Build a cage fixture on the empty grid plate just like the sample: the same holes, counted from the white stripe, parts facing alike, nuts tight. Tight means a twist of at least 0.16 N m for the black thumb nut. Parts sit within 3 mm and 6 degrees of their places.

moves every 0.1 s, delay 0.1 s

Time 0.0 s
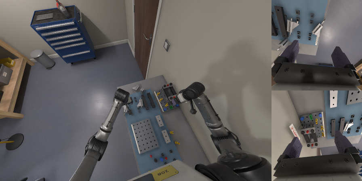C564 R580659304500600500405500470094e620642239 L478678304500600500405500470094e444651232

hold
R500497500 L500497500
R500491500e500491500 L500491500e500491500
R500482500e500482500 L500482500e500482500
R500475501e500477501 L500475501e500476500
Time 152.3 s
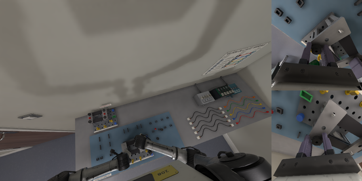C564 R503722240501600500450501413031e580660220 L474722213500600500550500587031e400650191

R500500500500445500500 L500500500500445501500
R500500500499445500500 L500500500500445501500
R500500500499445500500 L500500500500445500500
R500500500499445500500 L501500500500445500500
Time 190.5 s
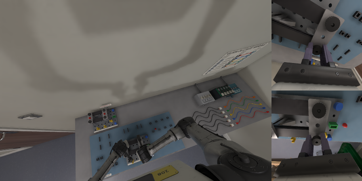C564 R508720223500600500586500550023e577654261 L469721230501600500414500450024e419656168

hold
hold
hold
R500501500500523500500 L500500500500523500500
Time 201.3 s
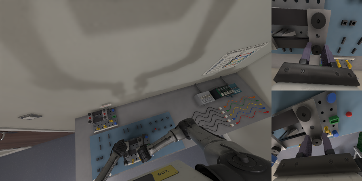C564 R508722223500600500598500521031e578655259 L469722230501600499402501479031e425656164

R499500499500515500500 L500500500501515500500
R500500500500540500500 L500500500500540500500
R500500499500553500500 L500500501500553500500
R500501500500556500500 L500500501500555500500
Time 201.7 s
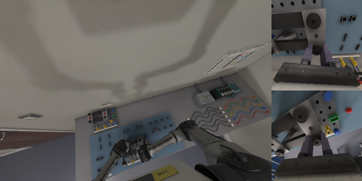C564 R508722223500600500600500493025e579655257 L469722230500600500400500508025e424656165

R500501500500556500500 L500500500500555499500
R500501500500556500500 L501500500500555499500
R499501500500555500500 L501500500500555500500e473493533
R499501500500555500500 L501500500500555500500
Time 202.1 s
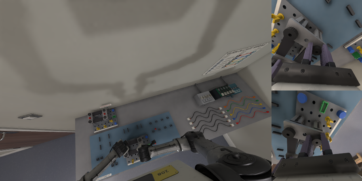C564 R508722223500600500565500424025e586658241 L469722230500600500435500576024e411654177

R499501500500556500500 L501500500500555499500
R499501500501556500500 L501500500500555499500
R499501500501556500500 L501500500500555499500
R499501500501556500500e496498458 L501500500500555499500
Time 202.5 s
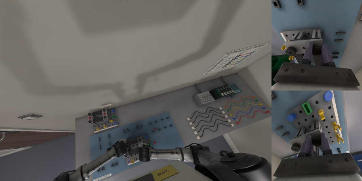C564 R508722223500600500492500400025e588658223 L469722230500600500509500600024e402651191

R499501501500556500500 L501500500500555499500
R499501501500556500500 L501500500500554500500
R499501501501556500500 L501500499500555500500
R500501501501556500500 L501500499500555499500
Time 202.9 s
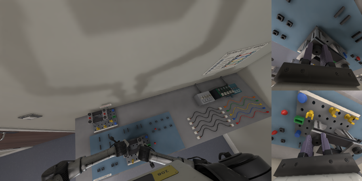C564 R508722223500600499424500435025e585657206 L469722230500600500577500564024e397647204

R500501501501556500500 L501500500500555499500
R500501501501556500500e477488457 L501500500500555499500
R500501501501556500500 L500500500500555499500
R500501501501555500500 L500500500500554499500
